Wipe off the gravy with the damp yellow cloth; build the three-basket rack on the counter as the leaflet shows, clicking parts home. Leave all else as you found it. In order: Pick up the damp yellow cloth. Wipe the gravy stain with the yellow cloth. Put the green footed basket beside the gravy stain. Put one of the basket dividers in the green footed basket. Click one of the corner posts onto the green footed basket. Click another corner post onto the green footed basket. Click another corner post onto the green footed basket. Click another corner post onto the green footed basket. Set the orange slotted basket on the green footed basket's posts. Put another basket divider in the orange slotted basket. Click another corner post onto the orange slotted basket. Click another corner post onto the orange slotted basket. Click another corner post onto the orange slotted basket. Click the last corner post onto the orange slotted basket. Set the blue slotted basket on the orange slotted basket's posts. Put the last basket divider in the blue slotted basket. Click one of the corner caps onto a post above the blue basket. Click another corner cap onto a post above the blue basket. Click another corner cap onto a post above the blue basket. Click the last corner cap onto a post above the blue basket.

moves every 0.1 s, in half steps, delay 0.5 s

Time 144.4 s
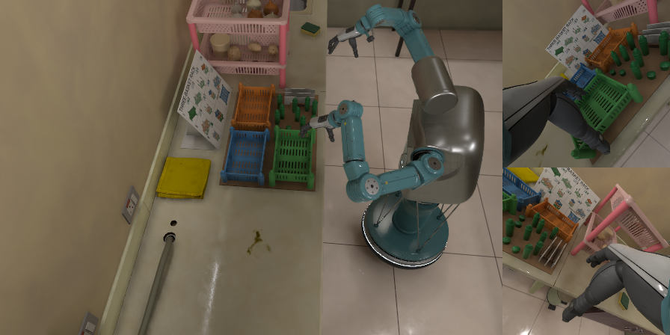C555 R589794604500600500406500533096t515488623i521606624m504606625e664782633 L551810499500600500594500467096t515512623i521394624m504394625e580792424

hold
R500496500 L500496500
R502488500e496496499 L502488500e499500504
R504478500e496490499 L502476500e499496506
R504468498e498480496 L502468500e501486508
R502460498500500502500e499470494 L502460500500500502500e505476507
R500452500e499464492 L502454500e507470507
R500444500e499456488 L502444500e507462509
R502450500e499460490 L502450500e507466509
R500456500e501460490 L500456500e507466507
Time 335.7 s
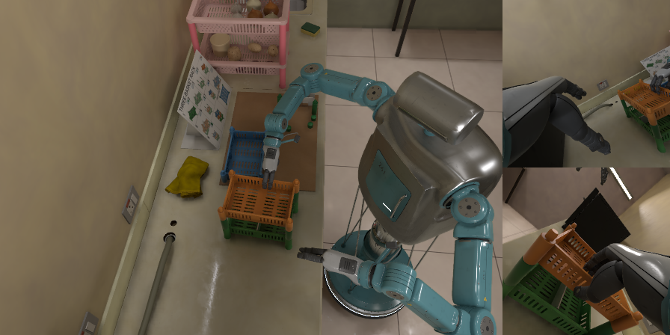C555 R500808444487594468478466409028t515526624i521568626m504569626e548772542 L533757349466584541589543485096t516513623i521396625m504393625e624773306

R491502572502536498500t500505500i500494500m500494500
R493508571504538498500t500505500i500494500m500494500
R494510569504538498500t500501500i500498500m500499500
R494512569504538498500t500505499i500496499m500498499
R494512569503538496500t500501500i500499500
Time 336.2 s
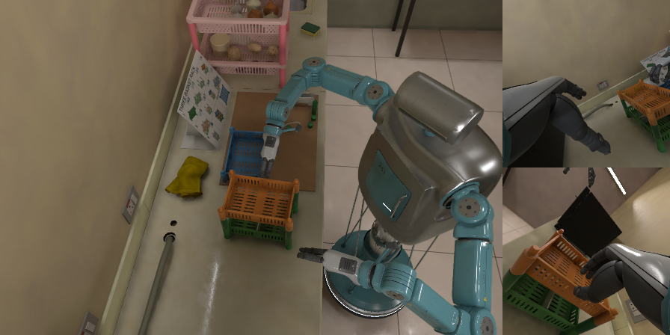C555 R499795450485594471469467411028t515526624i521568626m504569626e550766546 L533757348466584541589543485096t516513623i521396625m504393625e624773306

R497512571503538496500t500502499i500497499m500498499
R498512569501538496500t501507498i500495498m500496499
R500512566501538496500t500501500i500499500m500500501
R502512566501538496500t500503500i500499500m500499500
R502512568503538496500t499496501i500504501m500502500
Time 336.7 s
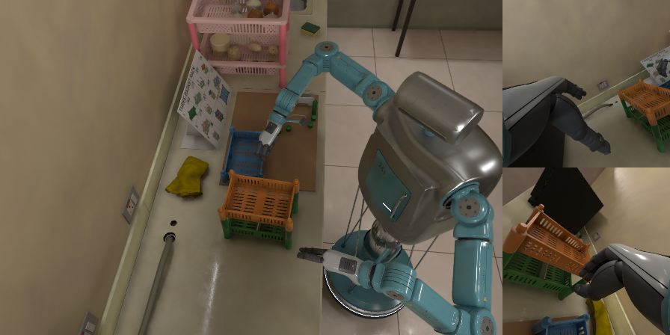C555 R496797469478596480440471426017t515531624i521562626m504563626e562757556 L533757348466584541589543485096t516513623i521396625m504393625e624773306

R504512568503538496500m500501500
R506514566501538496500t500497501
R506514566500538496500e527488507
R508514566501538496500
R510512565501538494500
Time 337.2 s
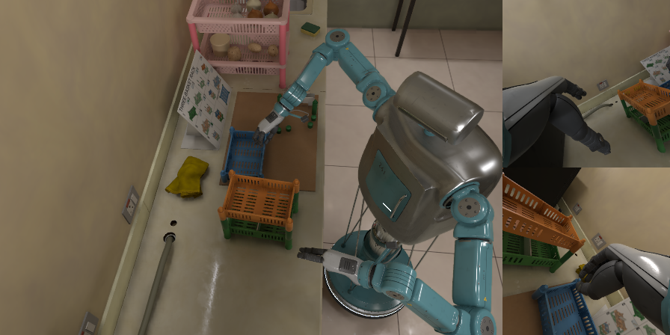C555 R496800488477597490417475451009t515535623i521558625m504560625e572747561 L533757349466584541589543485096t516513623i521396625m504393625e624773306

R512514565501538494500
R512514565500538496500
R514514565500538496500
R516514565500538496500
R516514565500538496500
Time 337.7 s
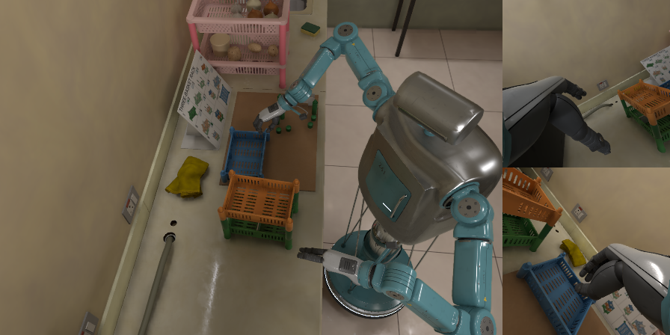C555 R498804506478598499404478482014t515532624i521561625m504561625e579742563 L533757349466584541589543485096t516513623i521396625m504393625e624773306

R518514564500538496500
R520514564499538494500
R522516562499538494500
R524516562498538496500
R524514562498538498500
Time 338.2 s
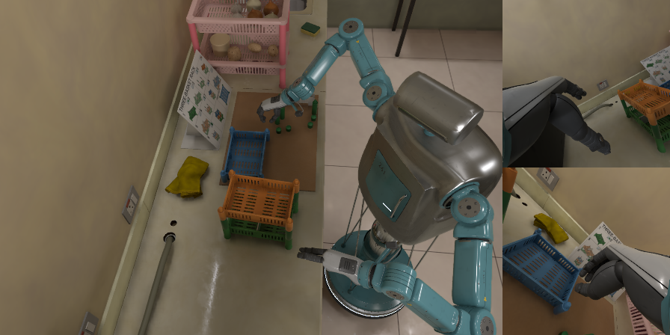C555 R501807523483598505403483516014t515532624i521561625m504561625e585739563 L533757349466584541589543485096t516513623i521396625m504393625e624773306

R526516563498538496500
R528516561498538496500
R530516563498538496500
R530516561498538496500
R532518561498538496500
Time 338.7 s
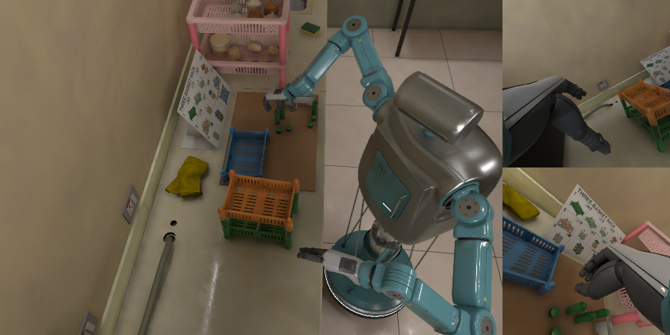C555 R507811540490599508414487549014t515532624i521561625m504561625e588737564 L533757349466584541589543485096t516513623i521396625m504393625e624773306

R534518560498538498500
R536518560498538498500
R538518560496538499500
R540520560496538499500
R539520558496538499500e510504503
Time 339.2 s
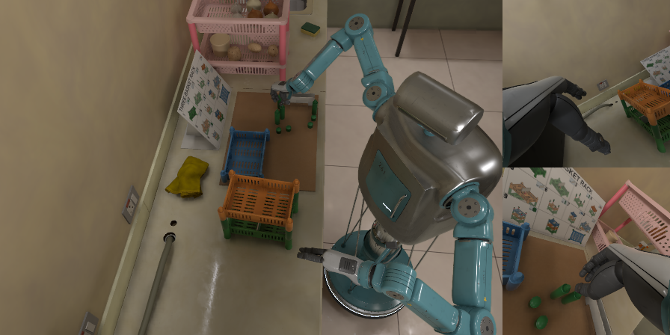C555 R515815557495600508436491576014t515532624i521561625m504561625e591735564 L533757349466584541589543485096t516513623i521396625m504393625e624773306

R541522557496538499500
R543524557496538500500
R545526557498536500500
R545530555498536500500
R543534551496534500500
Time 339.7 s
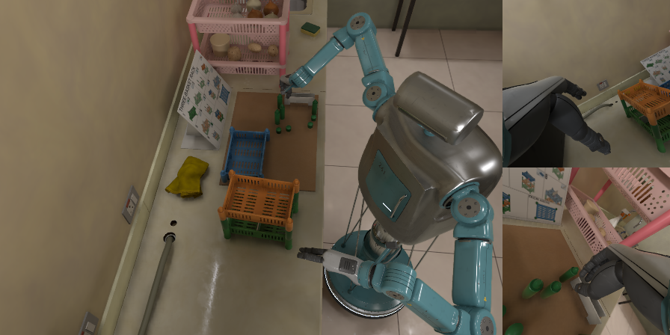C555 R524820573499600505466495594014t515532624i521561625m504561625e593734563 L533757349466584541589543485096t516513623i521396625m504393625e624773306

R533532538496524500500
R521528524498514500500
R509518509500508500500
hold
hold
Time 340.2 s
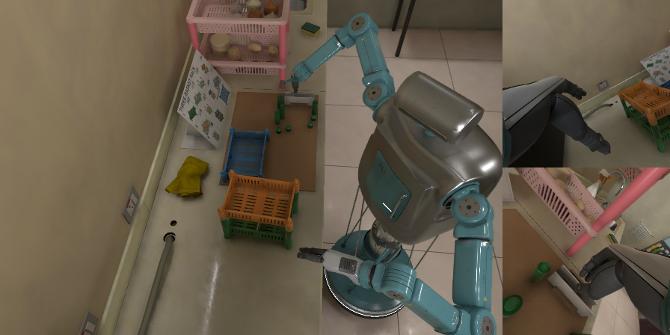C555 R536827588500600502500498600014t515532624i521561625m504561625e594735564 L533757349466584541589543485096t516513623i521396625m504393625e624773306

hold
hold
hold
hold
hold
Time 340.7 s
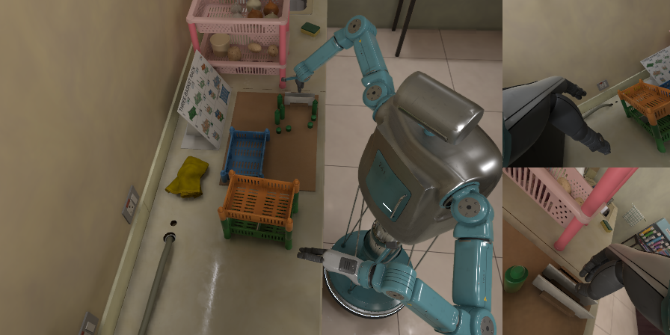C555 R541833594500600500514500599014t515532624i521561625m504561625e592737564 L533757349466584541589543485096t516513623i521396625m504393625e624773306

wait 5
R498512500500498500500
R498524500
R498532500
R500530502t500503500i500498500m500497500
R500526502t500506500i500495500m500495500
R500522500m500495500
R500512500t500505500i500495500m500495500
Rt500505500i500495500m500495500
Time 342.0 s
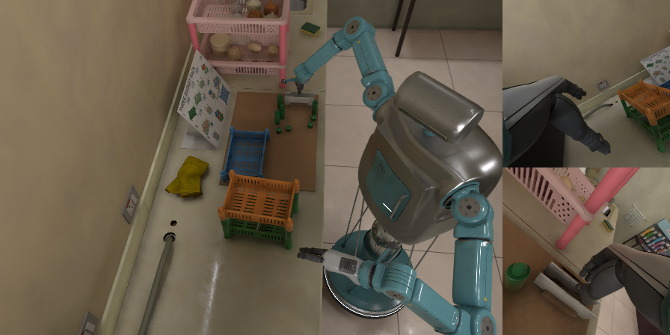C555 R541836593500600500513500599014t515532624i521561625m504561625e591738564 L533757349466584541589543485096t516513623i521396625m504393625e624773306

Rt500505500i500495500m500495500
Rt500502499i500498499m500499499
Rt500506497i500497498m500499498
Rt501511496i500495498m500497498
Rt501513495i499493497
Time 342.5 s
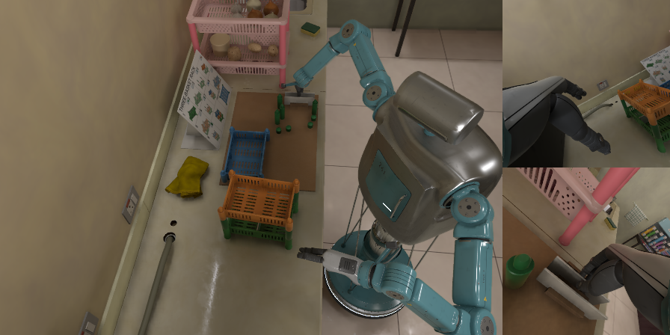C555 R541842594500600500513500599002t515538625i521556625m504555625e587741564 L533757349466584541589543485096t516513623i521396625m504393625e624773306

hold
Rt501511496m501496498
Rm501495498
hold
hold
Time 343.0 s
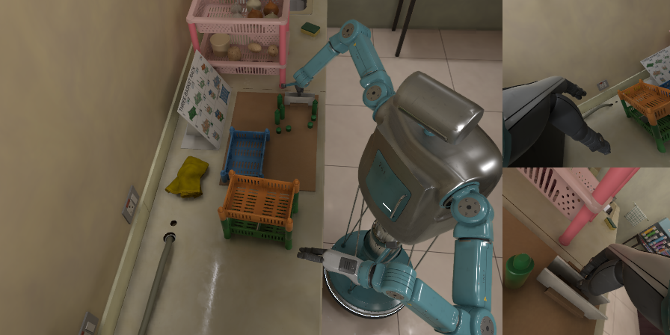C555 R541842594500600500513500599000t515540624i521554625m504554625e587741564 L533757349466584541589543485096t516513623i521396625m504393625e624773306

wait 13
Re510510503
Re521520505
Re521524505
Re525524505
Re525526505
Re523524503
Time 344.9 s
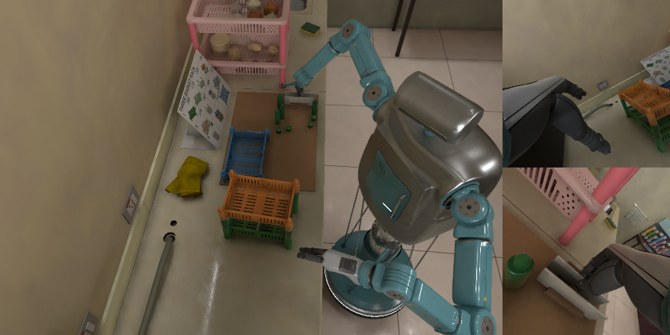C555 R541842594500600500513500599000t515540624i521554625m504554625e587741564 L533757349466584541589543485096t516513623i521396625m504393625e624773306

Re520524502
Re522530501
Re524532501
Re524536501
Re526540499 Le502496502
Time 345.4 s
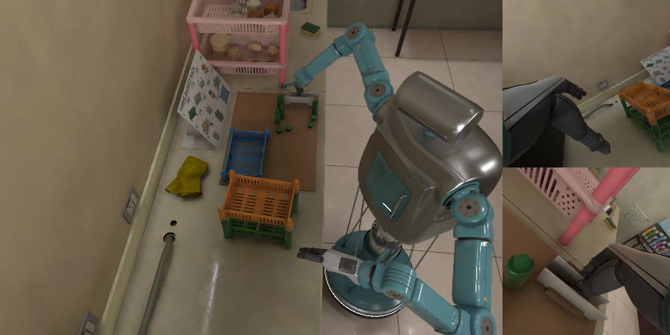C555 R541842594500600500513500599000t515540624i521554625m504554625e593747566 L533757349466584541589543485096t516513623i521396625m504393625e624773306

Re524540497 Le500498502
R500488500e524528497
R500468498e520510498 Le500500500
R500442496e522494499
R495418493500498500500e524488499
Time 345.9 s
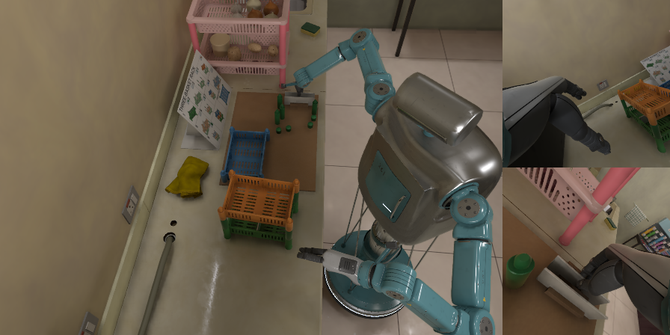C555 R541842594500600500513500599000t515540624i521554625m504554625e600755566 L533757349466584541589543485096t516513623i521396625m504393625e623773306

R492408481502494500500
R483406462500490500500
R477416442500484498500
R469428429500482498500
R466442418500478498500
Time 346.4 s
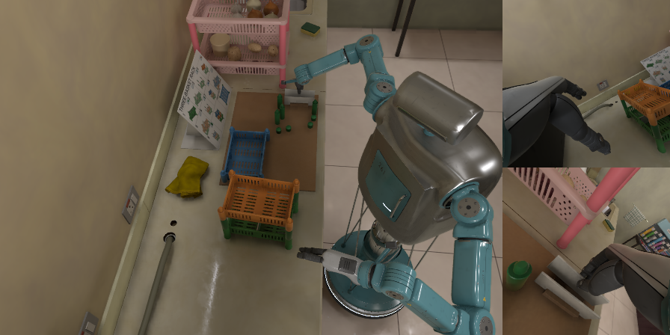C555 R540835593500600500513500599000t515540624i521554625m504554625e606760565 L533757349466584541589543485096t516513623i521396625m504393625e623773306

R463452412500476498500e464500502
R462458408502476500500e456502501
R462462406500476500500e448498500
R464466404500476498500e441482499
R464470404500476498500
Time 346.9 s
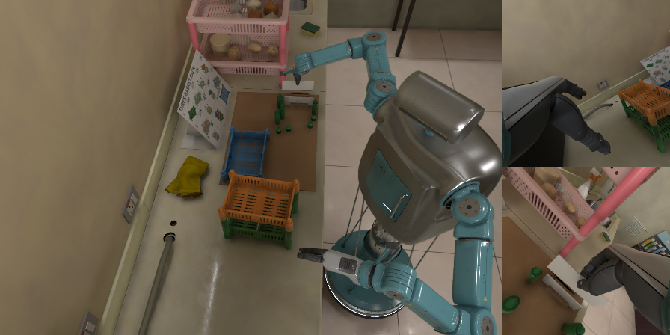C555 R536812582501600501502499600000t515540624i521554625m504554625e608756565 L533757349466584541589543485096t516513623i521396625m504393625e624773307

R464474402500474498500
R464476402500474498500
R466476401500474500500
R465478399500474500500
R474484421500480498500
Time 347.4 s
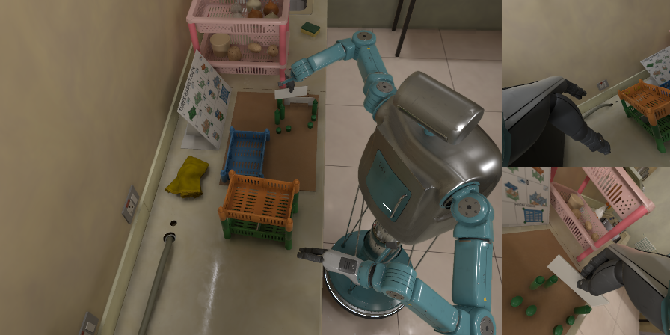C555 R526801557501600502480499598000t515540624i521554625m504554625e596754566 L533757349466584541589543485096t516513623i521396625m504393625e624773307

R486490455500488498500
R494496481
R497498488498496500500
R495498489500496500500
R494498487500496500500
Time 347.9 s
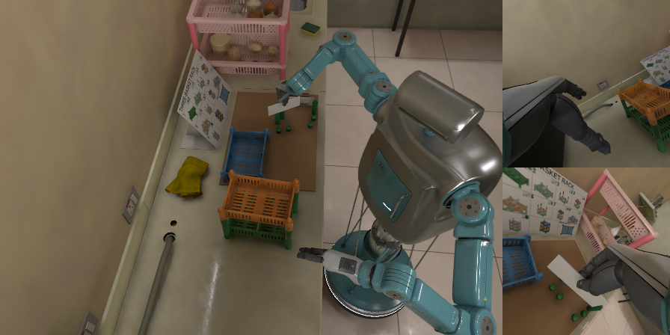C555 R517794531501600503457498590000t515540624i521554625m504554625e575752562 L533757349466584541589543485096t516513623i521396625m504393625e624773307

R494498487500496500500
R496500484498496500500
R496500482498496500500
R496496482500496500500
R496494486502496500500
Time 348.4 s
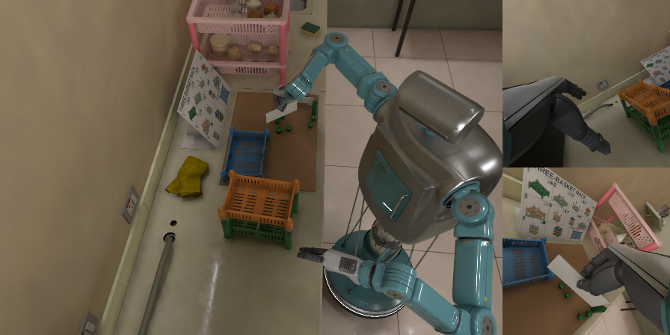C555 R515793524502600503451498587000t515540624i521554625m504554625e568751559 L533757349466584541589543485096t516513623i521396625m504393625e624773307

R494494487e485498494
R494496487500496500500e487488494 Le500500498
R494496485500496500500e487486492
R486490455500488500500e469472476
R476486420500480500500t501510497m500495497
